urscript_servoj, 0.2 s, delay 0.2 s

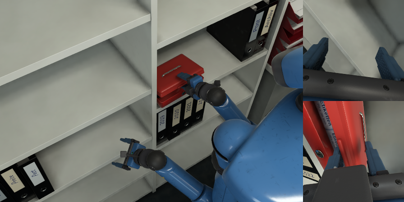R joints -41 16 125 -34 -82 -66, 558 33 1002, 91 4 -42, 42 2 91, 46. L joints 32 -11 136 9 -70 -163, 462 418 879, 76 31 -56, 57 -74 36, 94. Torso joints 552. Camera -241 708 2214, 51 -33 -79, -55 -84 -1
servoj([-0.7148, 0.2732, 2.1746, -0.6014, -1.4380, -1.1563]) # right
rq_move(130) # right
servoj([0.5611, -0.1862, 2.3738, 0.1525, -1.2262, -2.8405]) # left
rq_move(0) # left
set_torso([0.552])

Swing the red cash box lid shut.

servoj([-0.7381, 0.2122, 2.1900, -0.6237, -1.4099, -1.1174]) # right
rq_move(132) # right
servoj([0.5615, -0.1868, 2.3739, 0.1529, -1.2254, -2.8408]) # left
